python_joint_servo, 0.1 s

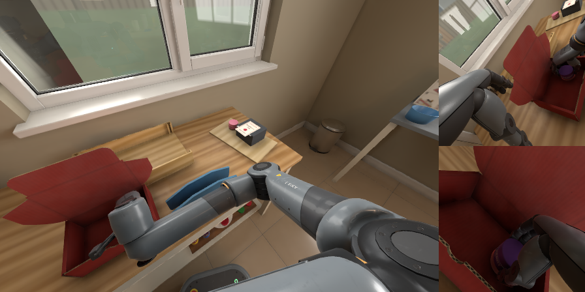R joints 56 9 -85 108 14 -83 79, 377 220 41, 6 4 -100, 85 52 7, 48, tips 17 12 124, 26 77 125, 6 77 124, -15 71 121. L joints -50 46 84 144 108 -86 -10, 264 451 275, 8 -1 -100, -96 27 -8, 96, tips 17 13 122, 29 -106 123, 6 -107 125, -18 -107 121. Torso joints 609. Base. Camera 129 -18 566, 69 -16 -71, -22 -97 0
right.servo_j([0.983, 0.164, -1.480, 1.885, 0.248, -1.447, 1.378])
right.gripper.move(0.048)
right.move_thumb(0.017, 0.012, 0.124)
right.move_index(0.026, 0.077, 0.125)
right.move_middle(0.006, 0.077, 0.124)
right.move_ring(-0.015, 0.071, 0.121)
left.servo_j([-0.870, 0.800, 1.461, 2.511, 1.879, -1.501, -0.170])
left.gripper.move(0.096)
left.move_thumb(0.017, 0.013, 0.122)
left.move_index(0.029, -0.106, 0.123)
left.move_middle(0.006, -0.107, 0.125)
left.move_ring(-0.018, -0.107, 0.121)
torso.move(0.609)
base.move(0.000, 0.000, 0.000)

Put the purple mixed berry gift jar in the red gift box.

right.servo_j([0.977, 0.165, -1.488, 1.876, 0.240, -1.435, 1.381])
right.gripper.move(0.034)
right.move_thumb(0.019, 0.031, 0.121)
right.move_index(0.025, 0.064, 0.123)
right.move_middle(0.006, 0.071, 0.123)
right.move_ring(-0.015, 0.070, 0.121)
